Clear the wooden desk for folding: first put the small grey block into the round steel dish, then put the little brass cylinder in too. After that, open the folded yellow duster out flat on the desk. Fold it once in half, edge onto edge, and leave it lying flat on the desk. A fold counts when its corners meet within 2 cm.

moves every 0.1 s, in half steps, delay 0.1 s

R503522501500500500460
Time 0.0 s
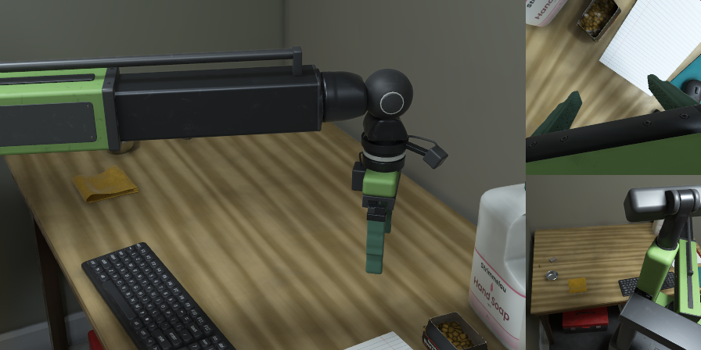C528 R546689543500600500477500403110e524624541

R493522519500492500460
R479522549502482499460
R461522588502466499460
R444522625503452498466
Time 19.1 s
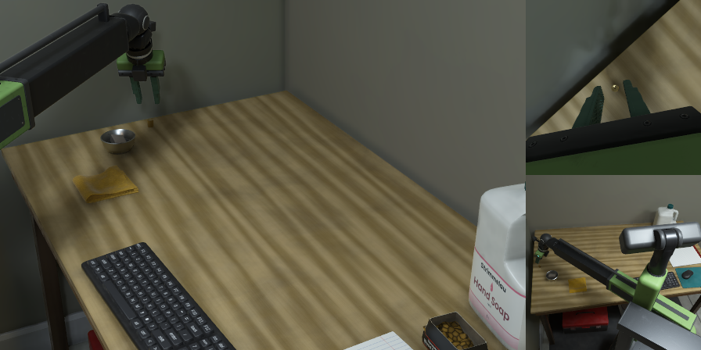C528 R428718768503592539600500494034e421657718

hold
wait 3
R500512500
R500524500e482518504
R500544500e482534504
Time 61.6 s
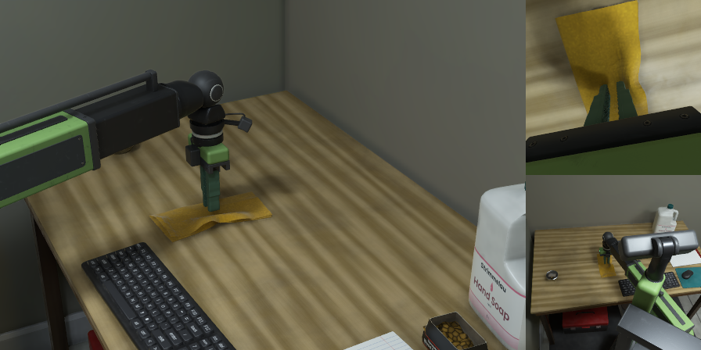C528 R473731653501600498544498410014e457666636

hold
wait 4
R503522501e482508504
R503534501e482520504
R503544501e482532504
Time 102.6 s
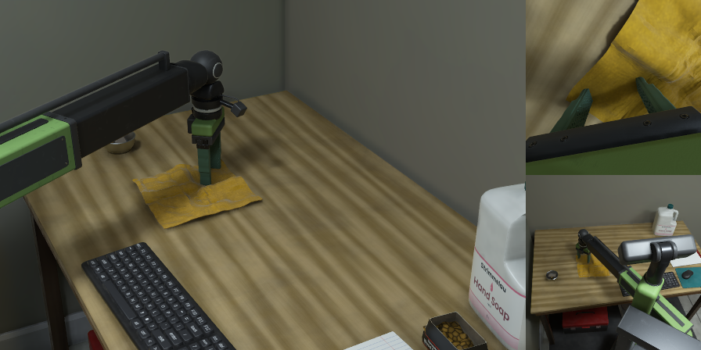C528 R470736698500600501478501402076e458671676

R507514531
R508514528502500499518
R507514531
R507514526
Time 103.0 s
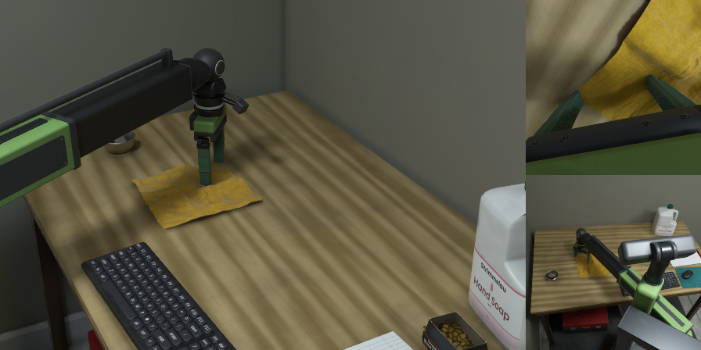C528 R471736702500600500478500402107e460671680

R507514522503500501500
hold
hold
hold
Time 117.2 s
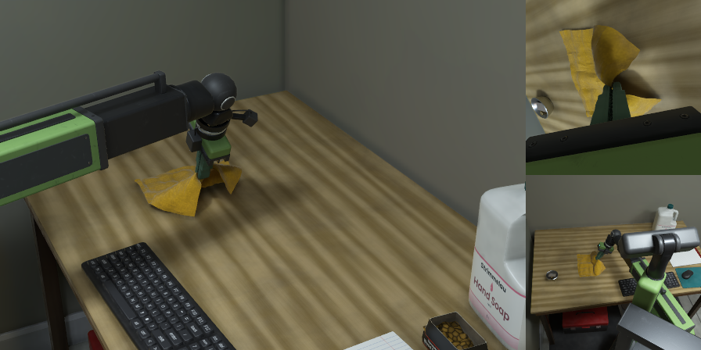C528 R467720672482588543541547422003e463663626

R481526552488500496500
R480534550481500493500
R480542550474502488500
R479546553464500485500
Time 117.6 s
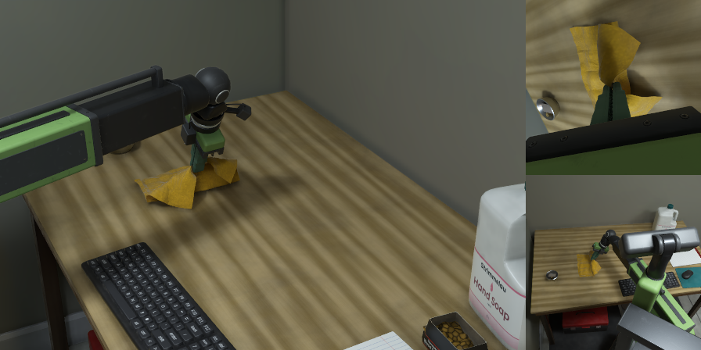C528 R463721680482590541542544421003e460663634

R477548554455500481500
R478546556446500477500
R481536549447500476500
R485526540454500479500
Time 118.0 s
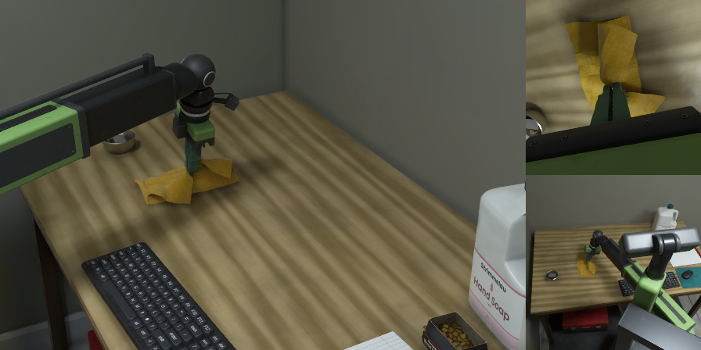C528 R460726688490597521545523414003e453663653

R491518527470500486500
R495514515483500492500
hold
R501510502
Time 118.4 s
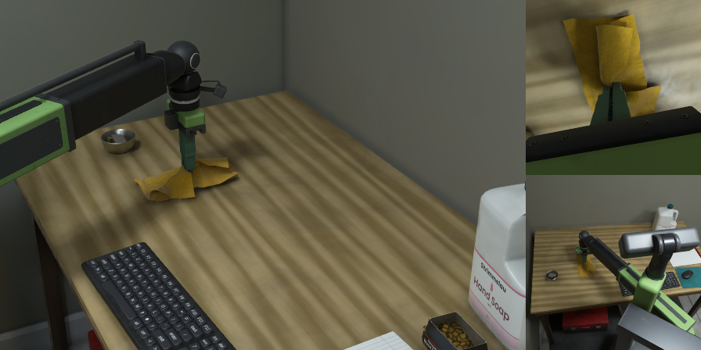C528 R458728693500600501546501411003e447663670

hold
hold
hold
R497512514498500501500
R492512524
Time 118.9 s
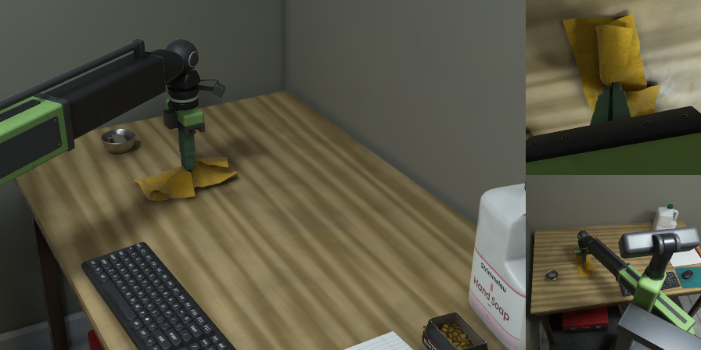C528 R458728693500600500546500411003e447662671

R490512525
hold
hold
hold
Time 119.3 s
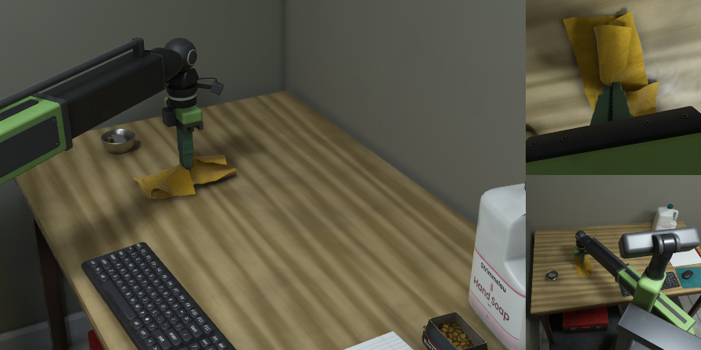C528 R456728696500600499546499411003e446663675

R501510502
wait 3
R503518501e483508503
R503530501e483520503
R503538501e483528503
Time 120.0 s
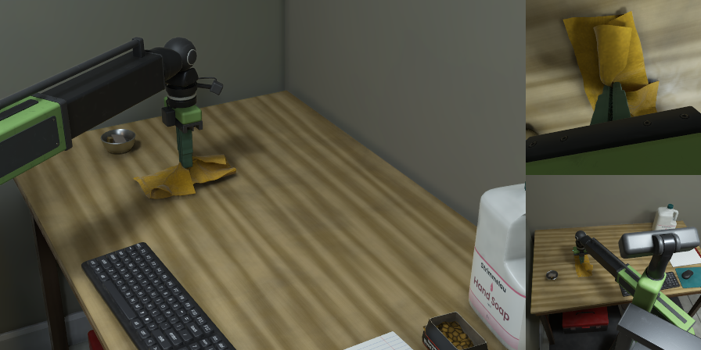C528 R456728696500600500546500411003e446663675

R502536499e482526504
hold
R500518500
hold
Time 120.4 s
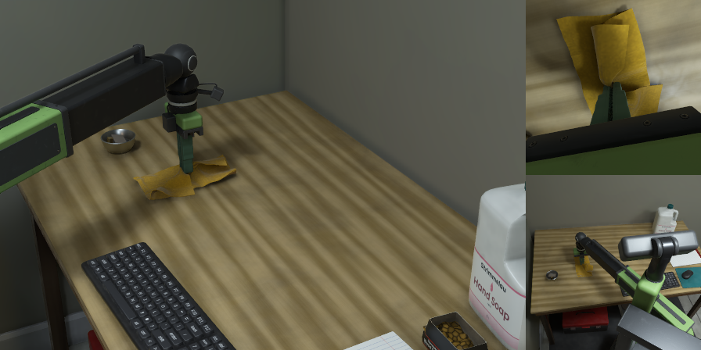C528 R456732696500600500546500411003e446666675

hold
hold
R500512507500500500514
R497512514500500500528
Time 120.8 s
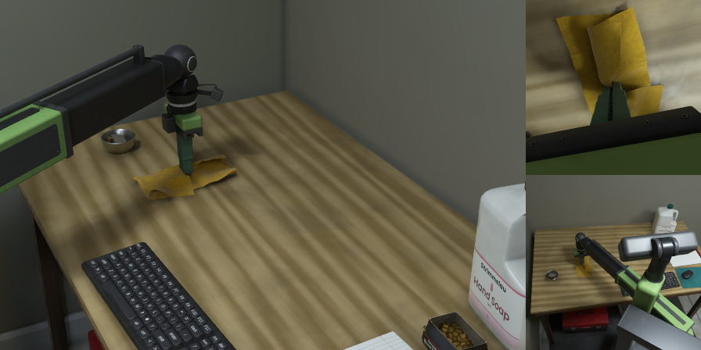C528 R456732696500600500546500411003e446667675

R496512519
R492510521500500500526
R492510521
R490510522501500502515
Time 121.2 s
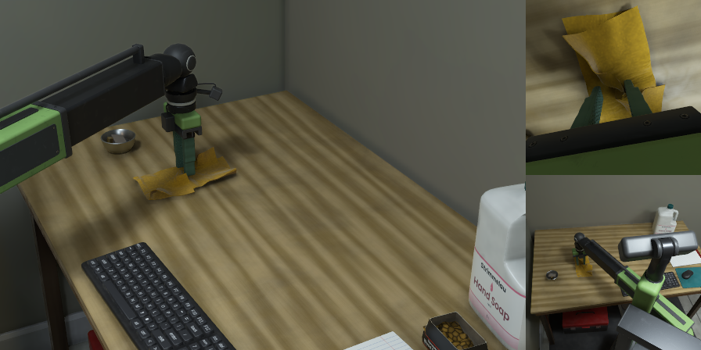C528 R455732698500600500546500411044e445667677

R492510521
R492510521
hold
hold
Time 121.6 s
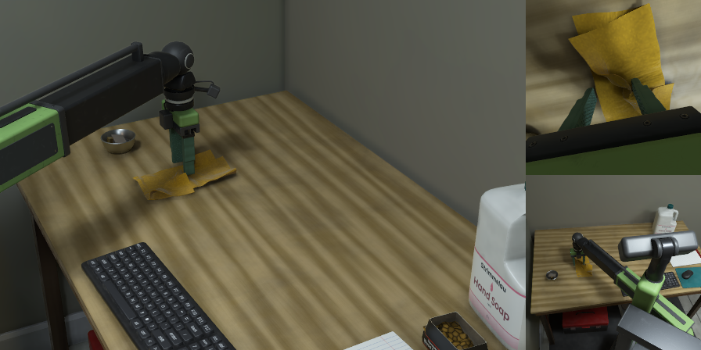C528 R454732702500600500546500411059e444667680

R500510504
hold
hold
hold
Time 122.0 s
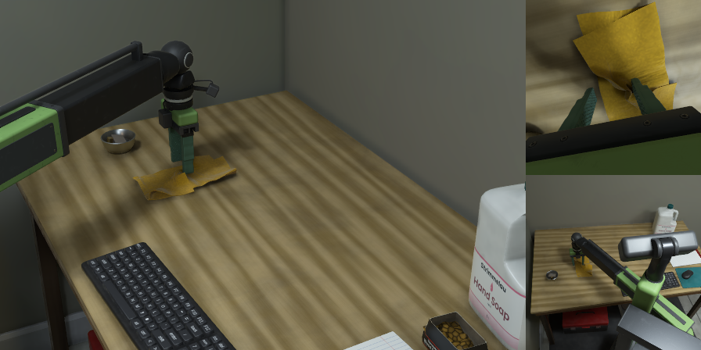C528 R453732703499600500546500411059e444667681

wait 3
R503506501
R503492501e480482506
R503472501e480464506
R502454499e480448506
R502444499e480438506
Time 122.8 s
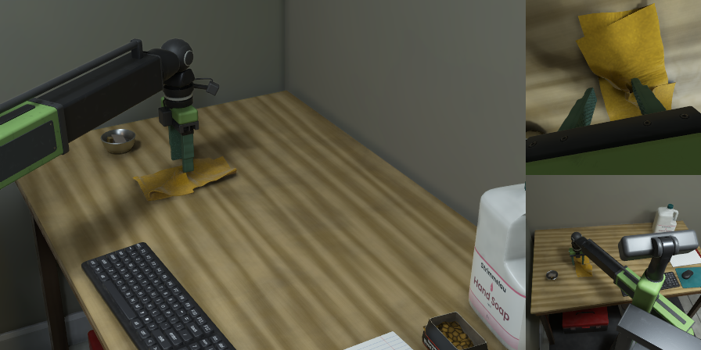C528 R453730703500600500546500411059e444665681

R502446499e480436506
R503456501e480446506
hold
hold
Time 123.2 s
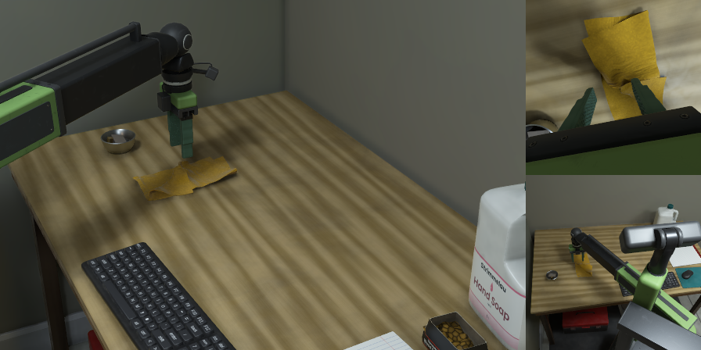C528 R453721703500600500546500411059e444655681

hold
hold
R502510499500498500460
R507510493500484500460
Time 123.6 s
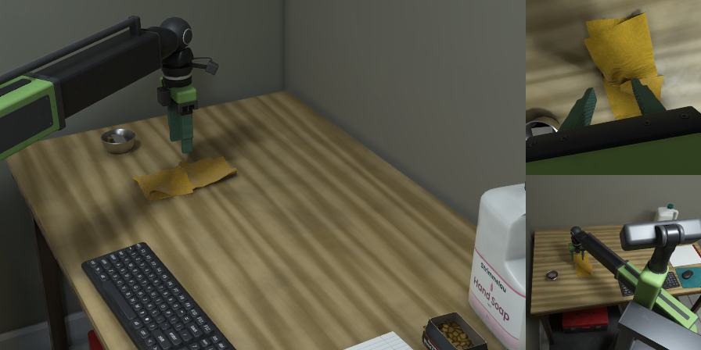C528 R453719703500600500546500411059e444653681

R515510483500466500460
R525510472499442503473
R533510463499424503500
R537510458501414502500
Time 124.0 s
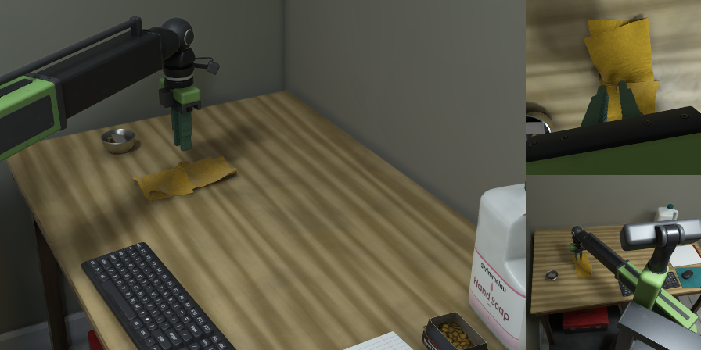C528 R455719701499600500557500418014e445653679

R538510455501408502500
R540510454501408502500
R540510454501408502500
R535512462501420502500
